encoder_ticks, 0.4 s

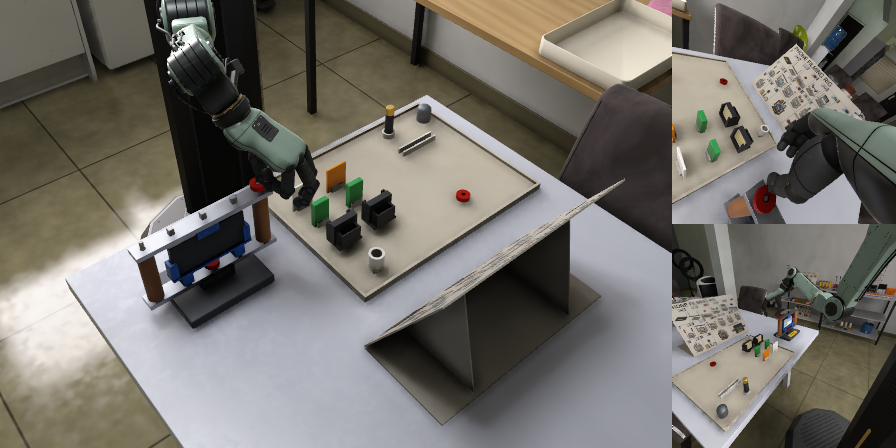R joints -11 13 100 30 -90 -49, 561 208 958, 0 0 -100, 40 92 0, 41, tips 24 31 148, 31 91 150, 8 91 150, -13 48 79. Torso joints 760. Base. Camera 1455 264 1778, -70 3 -71, 4 100 1
1925,2200,3185,2389,1020,1489,41,24,31,148,31,91,150,8,91,150,-13,48,79,760,0,0,2048

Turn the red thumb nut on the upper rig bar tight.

1958,2184,3206,2402,999,1461,52,14,19,148,31,91,150,8,91,150,-13,48,79,760,0,0,2047
